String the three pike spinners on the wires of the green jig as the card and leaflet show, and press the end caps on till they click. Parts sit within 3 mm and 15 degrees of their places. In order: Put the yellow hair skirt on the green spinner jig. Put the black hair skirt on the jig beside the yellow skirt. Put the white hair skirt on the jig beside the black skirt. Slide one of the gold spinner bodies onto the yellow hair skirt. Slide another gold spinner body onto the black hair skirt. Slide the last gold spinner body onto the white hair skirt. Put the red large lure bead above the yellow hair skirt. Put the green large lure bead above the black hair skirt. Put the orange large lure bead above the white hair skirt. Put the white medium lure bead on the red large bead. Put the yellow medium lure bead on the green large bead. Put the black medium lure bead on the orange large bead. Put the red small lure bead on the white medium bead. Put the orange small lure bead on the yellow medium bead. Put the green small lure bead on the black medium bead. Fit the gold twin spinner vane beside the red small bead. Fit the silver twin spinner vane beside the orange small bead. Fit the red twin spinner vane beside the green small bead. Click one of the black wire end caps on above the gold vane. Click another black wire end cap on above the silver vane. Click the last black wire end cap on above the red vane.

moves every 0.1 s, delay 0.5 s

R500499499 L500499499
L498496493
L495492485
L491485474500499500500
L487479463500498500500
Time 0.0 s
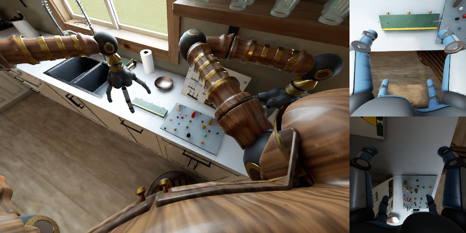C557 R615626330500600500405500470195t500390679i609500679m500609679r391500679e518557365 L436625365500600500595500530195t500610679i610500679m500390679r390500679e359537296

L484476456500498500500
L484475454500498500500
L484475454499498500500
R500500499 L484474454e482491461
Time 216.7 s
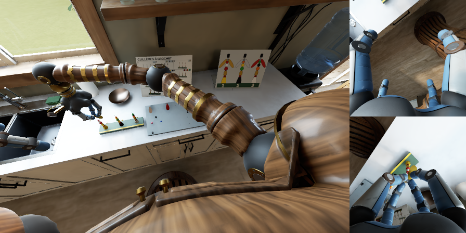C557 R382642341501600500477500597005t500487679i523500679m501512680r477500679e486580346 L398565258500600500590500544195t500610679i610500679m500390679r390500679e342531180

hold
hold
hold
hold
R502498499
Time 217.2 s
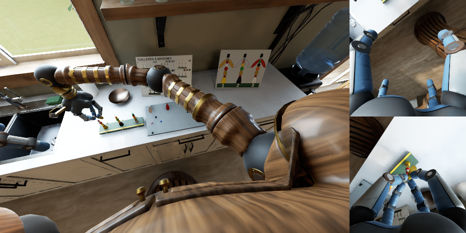C557 R382643342500600500477500597005t500487679i523500679m501512680r477500679e486580346 L398565258500600500590500544195t500610679i610500679m500390679r390500679e342532180

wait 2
R502499500
hold
R502501499500503500500
R502504499500508500500
R502507499500509500500e498501498
R502508499e499503498
R502508500e499504498
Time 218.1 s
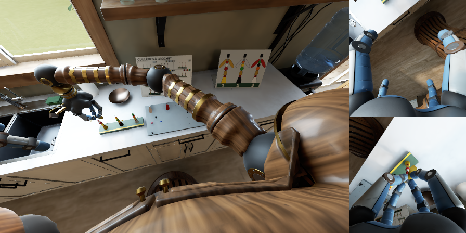C557 R382643342500600500476500597005t500487679i523500679m501512680r477500679e486580346 L398565258500600500590500544195t500610679i610500679m500390679r390500679e342532180

R502509499
R502509499
R502510499
R501509500
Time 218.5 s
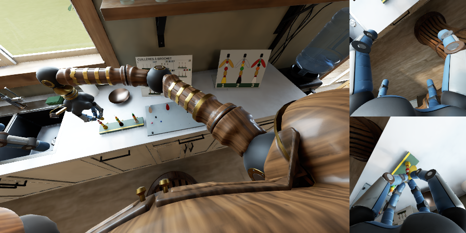C557 R382646342500600500486500599005t500487679i523500679m501512680r477500679e487581346 L398565258500600500590500544195t500610679i610500679m500390679r390500679e342531180

hold
hold
R502498499
hold
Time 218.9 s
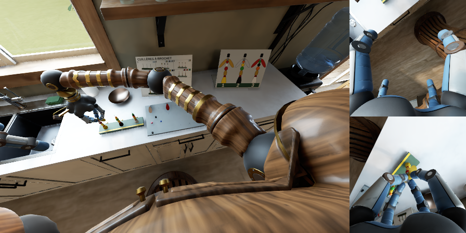C557 R383650342501600500486500599005t500487679i523500679m501512680r477500679e487584346 L398565258500600500590500544195t500610679i610500679m500390679r390500679e342531180

hold
Rt500496500m500503500
hold
Rt500496500
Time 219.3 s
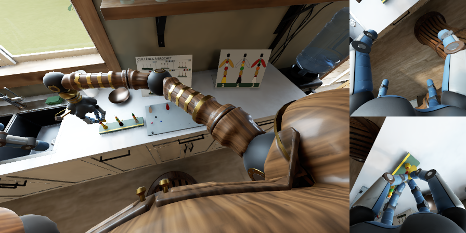C557 R382651342501600500486500599005t500487679i523500679m501512680r477500679e487584346 L398565258500600500590500544195t500610679i610500679m500390679r390500679e342531180

Rt500496500m500503500
Rt500496500m499503500
Rt500496500m499503500
Rt500496500m499503500
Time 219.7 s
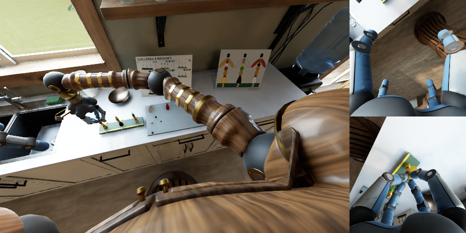C557 R382651342501600500486500599009t500484679i523500679m501513679r477500679e487584346 L398565258500600500590500544195t500610679i610500679m500390679r390500679e342531180

Rt500496499m500503500
Rt500496499m500503500
Rt500496500m500503500
Rm500503500
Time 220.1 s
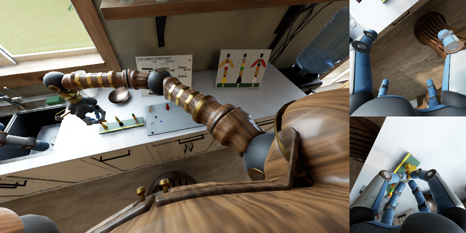C557 R382651342501600500486500599018t500479679i523500679m500517680r477500679e487584346 L398565258500600500590500544195t500610679i610500679m500390679r390500679e342531180

Rm500503500
R501498499t500502500m500503499
R501490499t500502499i496500498m500498498r503500499
R503480500t500505498i492500496m500493496r508500497
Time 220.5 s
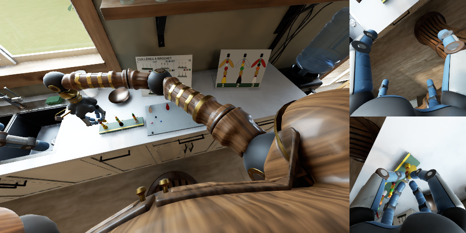C557 R382651342501600500486500599025t500475678i523500679m500520679r477500679e487584346 L398565258500600500590500544195t500610679i610500679m500390679r390500679e342531180

R509475503500496500500t500501500i499500499m500499500r501500500
R515477507500492500500t500503499i496500498m500497498r504500498
R522485511500488500500t500500501i505500502m500505502r495500502e516492513
R527493513499484500500t500500501e520496515
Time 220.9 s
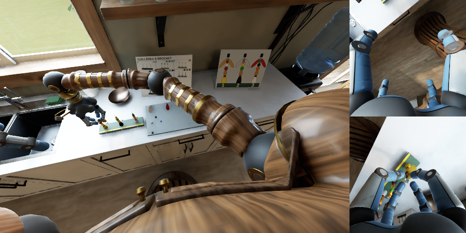C557 R382649342500600500486500599026t500475678i522500678m500521678r478500678e487584346 L398565258500600500590500544195t500610679i610500679m500390679r390500679e342531180

R529497516499482500500m500505502r496500502e523500515
R529500516500482500500e523502514
R529499515500483499500e524500513
R529499514500483499500
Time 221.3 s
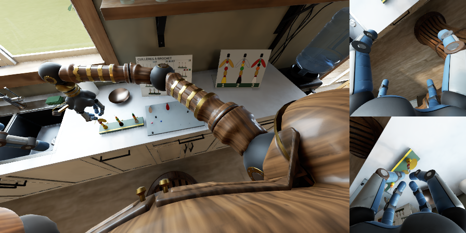C557 R388641345500600501475499597021t500478678i519500677m500518677r481500677e492580351 L398565258500600500590500544195t500610679i610500679m500390679r390500679e342531180

R529499515500482499500
R529500516500482499500
R529499516499483500500
R529500515499483500500e524500509
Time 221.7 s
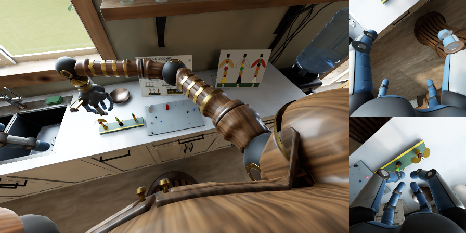C557 R400641352500600500449500586027t500477679i523500678m500523678r477500679e504580358 L398565258500600500590500544195t500610679i610500679m500390679r390500679e342532179

R529501515500482499500e524498508
R529501515500482499500e525497508
R529501515500483500500
R529502515500483500500
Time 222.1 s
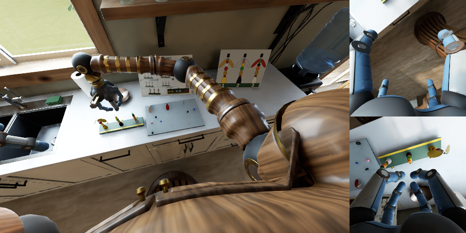C557 R414641360499600500425500566027t500477679i523500678m500523679r477500679e517581363 L398565258500600500590500544195t500610679i610500679m500390679r390500679e342532179

R529504515500483499500
R529505515500483499500
R528506515500482500500e524499504
R528508514500482500500
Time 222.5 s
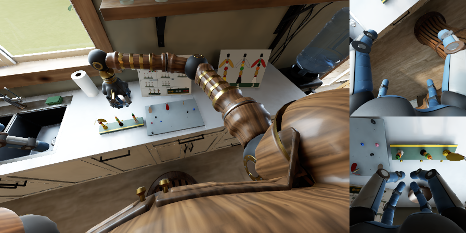C557 R425641366499600500411499546027t500477679i523500678m500523679r477500679e529581367 L398565258500600500590500544195t500610679i610500679m500390679r390500679e342532179

R527510514500483499500
R526512514500483499500
R525513513500483500500
R523514511500484500500
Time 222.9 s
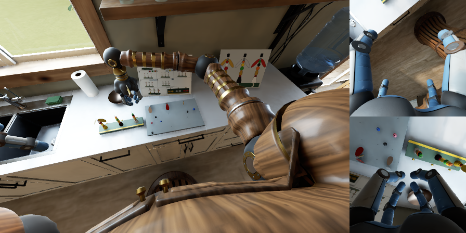C557 R437644373500600500402500520027t500477679i523500678m500523679r477500679e541581369 L398565258500600500590500544195t500610679i610500679m500390679r390500679e341532179

R518515509500488500500
R512513506500492500500e508503499
R507510503500496500500
R503508500
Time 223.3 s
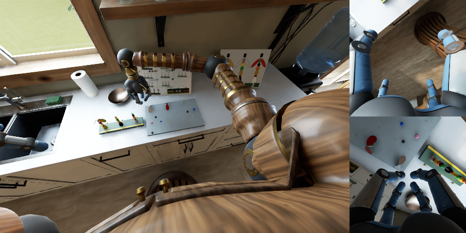C557 R448649379500600500400500493027t500477679i523500678m500523679r477500679e552584369 L398565258500600500590500544195t500610679i610500679m500390679r390500679e341532179

hold
hold
hold
hold
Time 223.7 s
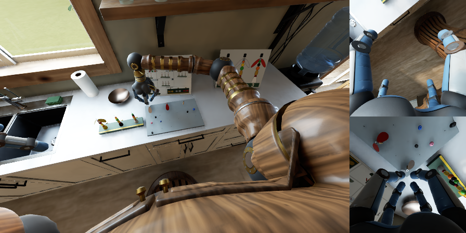C557 R453656383500600500402500479027t500477679i523500678m500523679r477500679e557586369 L398565258500600500590500544195t500610679i610500679m500390679r390500679e341532179

hold
R501509499
R501520499
R502525499
R502525500e498512497
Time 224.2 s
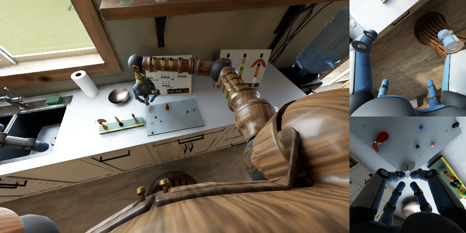C557 R453657383500600500402500480027t500477679i523500678m500523679r477500679e557587369 L398565258500600500590500544195t500610679i610500679m500390679r390500679e341532179

R501522499e497508498
R501515499
R502507499
hold
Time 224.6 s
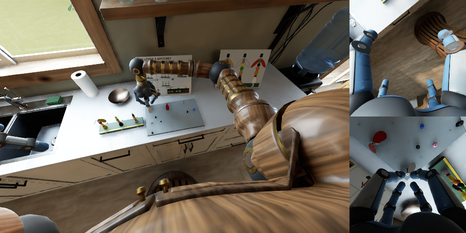C557 R454664383500600500402500480027t500477679i523500678m500523679r477500679e557591368 L398565258500600500590500544195t500610679i610500679m500390679r390500679e341532179

hold
R501499499
hold
hold
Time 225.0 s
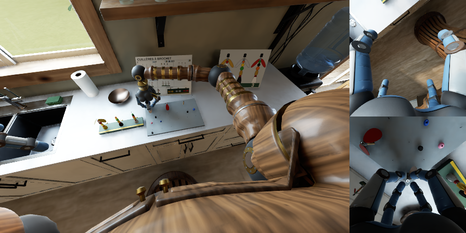C557 R454672382500600500402500480027t500477679i523500678m500523679r477500679e557594367 L398565258500600500590500544195t500610679i610500679m500390679r390500679e341532179

hold
Rt500504500m500497500
hold
Rt500504500m500497500
Rt500504500m500497500
Rt500504500m500497500
Rt500504500m500497500
Rt500504500m500497500
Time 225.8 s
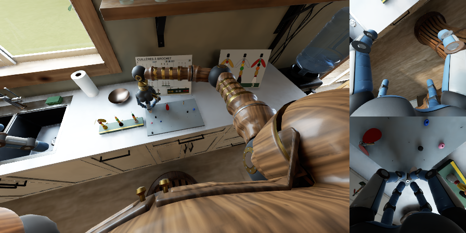C557 R454672382500600500402500480024t500479679i523500678m500522679r477500679e557594367 L398565258500600500590500544195t500610679i610500679m500390679r390500679e341532179

Rt500503500m500497500
Rm500497500
Rt500501500m500497500
Rm500497500
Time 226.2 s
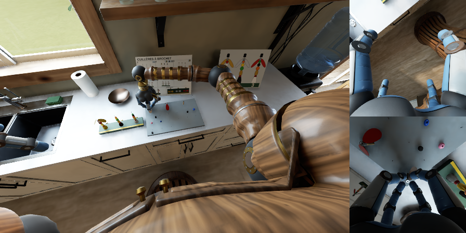C557 R454672382500600500402500480015t500484679i523500678m500519679r477500679e557594367 L398565258500600500590500544195t500610679i610500679m500390679r390500679e341532179

Rm500497500
Rm500497500
Rt500501500m500497500
Rt500502499
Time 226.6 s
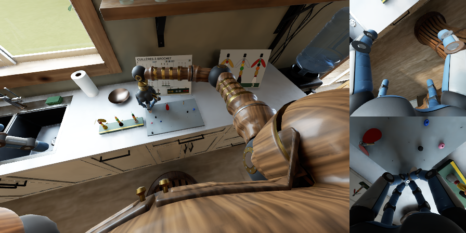C557 R454672382500600500402500480009t500487679i523500678m500516679r477500679e557594367 L398565258500600500590500544195t500610679i610500679m500390679r390500679e341532179

Rm499497500
Rt500503499
Rm499496499
R501496500t500502499m500494497
R501492500m500493497
R501490499
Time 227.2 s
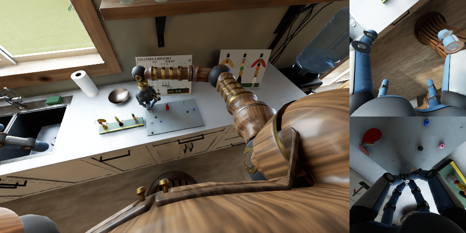C557 R454671382500600500402500480006t500487679i523500678m500513680r477500679e557594367 L398565258500600500590500544195t500610679i610500679m500390679r390500679e341532179

R501489499
R501484499
R501478499
R499475497500503500500
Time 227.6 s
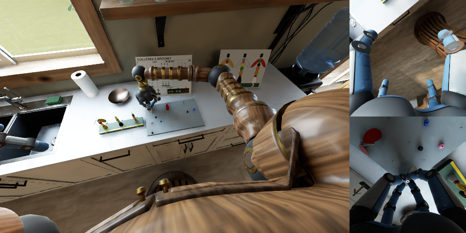C557 R453670383500600500402500480006t500488679i523500678m500513681r477500679e557593367 L398565258500600500590500544195t500610679i610500679m500390679r390500679e341532179

R496474495500507500500e493488503
R491476492500511500500e488488503
R487479489500515500500
R485483486500517500500
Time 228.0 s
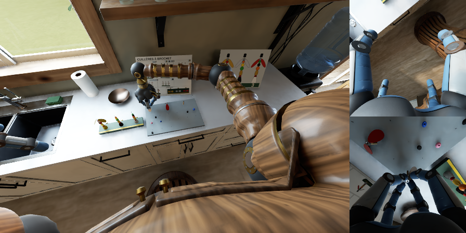C557 R453663382500600500402500480005t500487680i523500678m499512681r477500679e557590368 L398565258500600500590500544195t500610679i610500679m500390679r390500679e341532179

R484484486500518500500
R483485486499518500500
R483486486500518500500
R483486485500517500500e480494499
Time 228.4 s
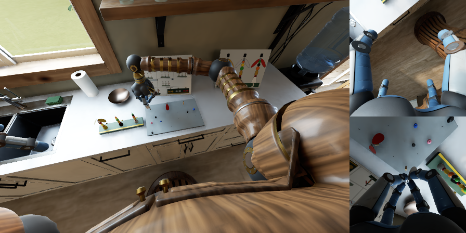C557 R450654380500600500400500493005t500487680i523500678m499512681r477500679e553586369 L398565258500600500590500544195t500610679i610500679m500390679r390500679e341532179

R484485485500517500500e480493499
R484485486500517500500e481493499
R483486485500517500500
R483486486500517500500
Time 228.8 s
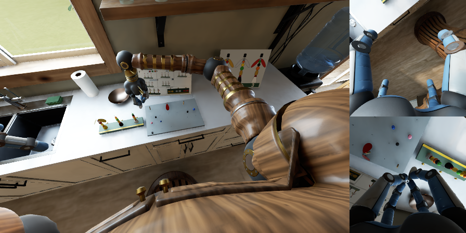C557 R442647374500600500402500521005t500487680i523500678m499512681r477500679e545585369 L398565258500600500590500544195t500610679i610500679m500390679r390500679e341532179

R483486486500517501500
R483487485500517501500
R483488485500518500500
R482488484500518500500
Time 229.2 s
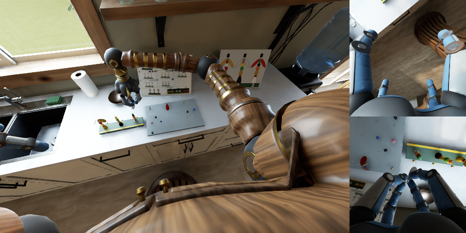C557 R434641368500600500411500546005t500487680i523500678m499512681r477500679e537581368 L398565258500600500590500544195t500610679i610500679m500390679r390500679e341532179

R481489484500517500500e477494494
R481491484500517501500e477494494
R481493484500517501500
R482499483500517500500
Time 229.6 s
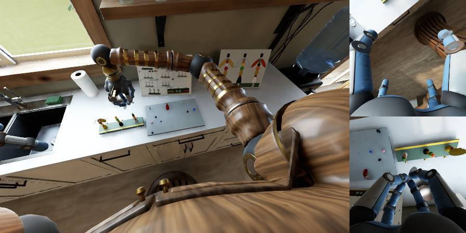C557 R426635362500600500427500568005t500487680i523500678m499512681r477500679e528580367 L398565258500600500590500544195t500610679i610500679m500390679r390500679e342532179

R482503484500517500500
R485511487501516501500
R489517490501514501500
R494519493500508501500e492509495
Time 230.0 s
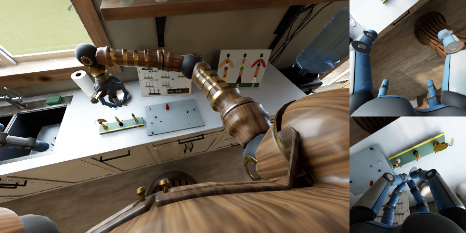C557 R417631355500600500448500586005t500487680i523500678m499512681r477500679e518578364 L398565258500600500590500544195t500610679i610500679m500390679r390500679e342532179

R498518496e496507497
R501514498
R501509499
R501503499500500500500
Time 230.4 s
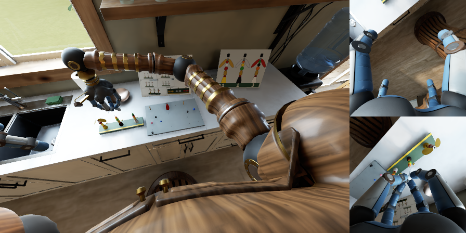C557 R409636348500600500474500597005t500487680i523500678m499512681r477500679e511582361 L398565258500600500590500544195t500610679i610500679m500390679r390500679e342531179

hold
R502499499
hold
hold
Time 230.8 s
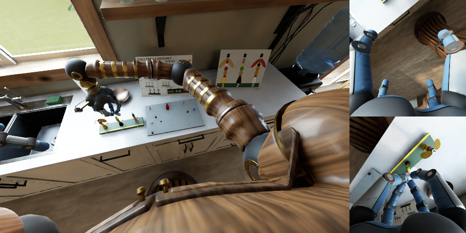C557 R408642348500600500476500597005t500487680i523500678m499512681r477500679e511585360 L398565258500600500590500544195t500610679i610500679m500390679r390500679e342532179

hold
R501503500
R501507500
R501508500
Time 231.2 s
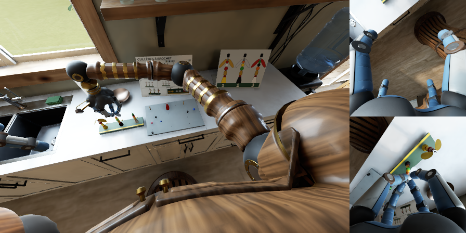C557 R408643348500600500476500597005t500487680i523500678m499512681r477500679e511585360 L398565258500600500590500544195t500610679i610500679m500390679r390500679e342532179

R501508500
R501508499
R502509499
R502511499
R501511499
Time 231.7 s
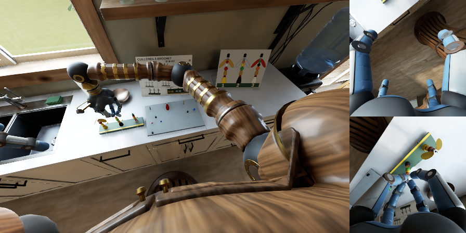C557 R407645348500600500476500597005t500487680i523500678m499512681r477500679e511586360 L398565258500600500590500544195t500610679i610500679m500390679r390500679e342532179

R501506499
hold
hold
hold
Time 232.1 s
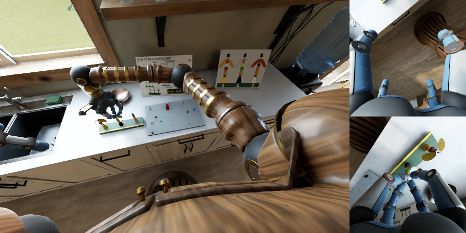C557 R408649348500600500476500597005t500487680i523500678m500512681r477500679e511589359 L398565258500600500590500544195t500610679i610500679m500390679r390500679e342532179

hold
hold
Rt500496500m500503500
hold
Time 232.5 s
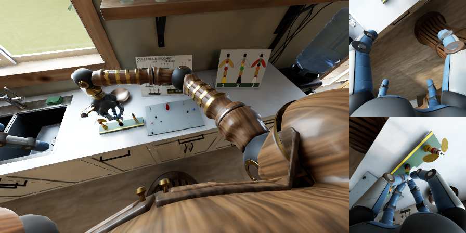C557 R407652348500600500476500597005t500487680i523500678m499512681r477500679e511590359 L398565258500600500590500544195t500610679i610500679m500390679r390500679e342532179

Rt500496500
Rt500496500m500503500
Rt500496500m500503500
Rt500496500m500503500
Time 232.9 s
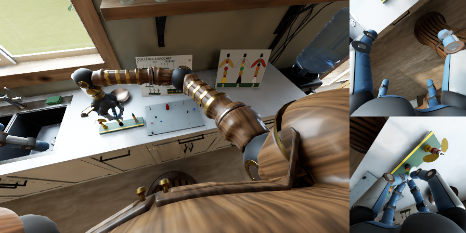C557 R407652348500600500476500597005t500487680i523500678m499512681r477500679e511590359 L398565258500600500590500544195t500610679i610500679m500390679r390500679e342532179

Rt500496499m500503500
Rt500496499m500503500
Rt500496499m500503500
Rt500496500m500503500
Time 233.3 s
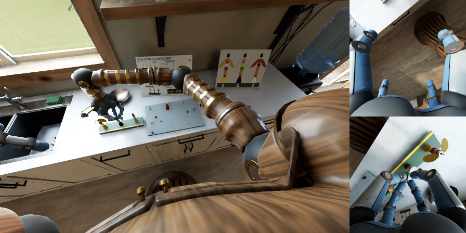C557 R407652348500600500476500597014t500481680i523500678m499515680r477500679e511590359 L398565258500600500590500544195t500610679i610500679m500390679r390500679e342532179

Rm500503500
Rm500503500
R502498500t500503500m501503499
R502489500t500502499i497500499m501499497r504500498e498492501
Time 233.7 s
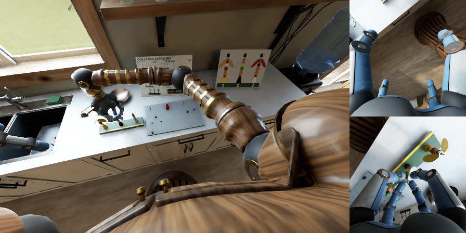C557 R407652348500600500476500597022t500476679i523500678m499518680r477500679e511590359 L398565258500600500590500544195t500610679i610500679m500390679r390500679e342532179

R503479500t500505498i493500497m500493495r508500496e497488502
R509475503500497500500t500502500i501500500m500502500r499500500e503486505
R516477507500492500500t500501501
R525484512500487500500i504500502
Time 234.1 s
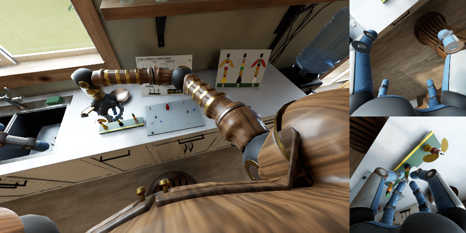C557 R407652348500600500476500597028t500474679i523500678m500522680r477500679e511590359 L398565258500600500590500544195t500610679i610500679m500390679r390500679e342532179

R532494515500484500500
R535498517500482500500
R535499517499481500500e530499509
R535499517499482499500e531497508
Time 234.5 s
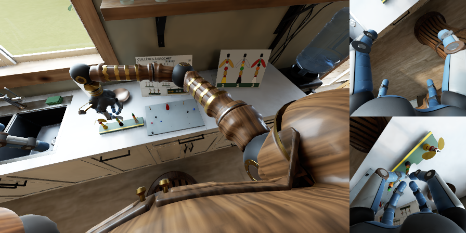C557 R410643349500600500473500596023t500477678i520500677m500519677r480500677e514584362 L398565258500600500590500544195t500610679i610500679m500390679r390500679e342532179

R535499517500482499500e530497507
R534499517500482499500e531498506
R534500517500482500500e532498505
R535500517500482500500
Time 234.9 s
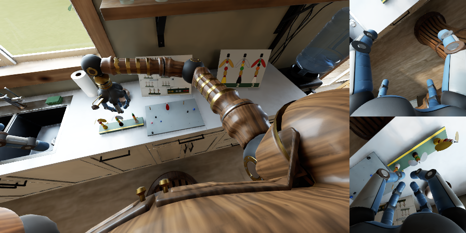C557 R423641356499600500449499586027t500477679i523500679m500523679r477500679e529584366 L398565258500600500590500544195t500610679i610500679m500390679r390500679e342532179

R536501517500482499500
R535502517500482499500
R534502517500482499500
R534503517500482499500e531498499
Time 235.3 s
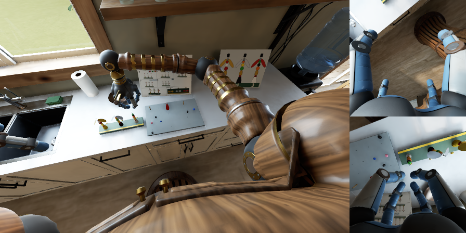C557 R438640364500600500427500568027t500477679i523500679m500523679r477500679e544583369 L398565258500600500590500544195t500610679i610500679m500390679r390500679e342532179

R534504516500482500500e531498498
R534506517500482500500e530500497
R534508517500482499500e529501496
R534510516500482499500e528502495
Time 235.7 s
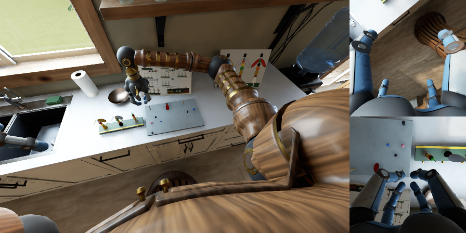C557 R453641372500600500411500545027t500477679i523500679m500523679r477500679e559584369 L398565258500600500590500544195t500610679i610500679m500390679r390500679e341532179

R532513515500482500500e527503494
R529515514500483500500e524504494
R526514512500485500500e518503495
R521514509500488500500
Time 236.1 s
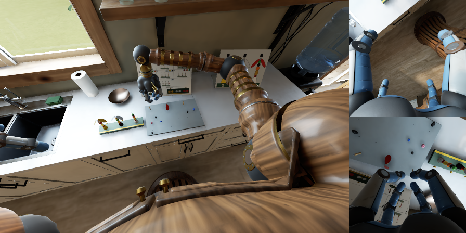C557 R468644380500600500402500518027t500477679i523500679m500523679r477500679e573584368 L398565258500600500590500544195t500610679i610500679m500390679r390500679e341532179

R514514506500492500500
R508512503
R503509501501499500500
hold
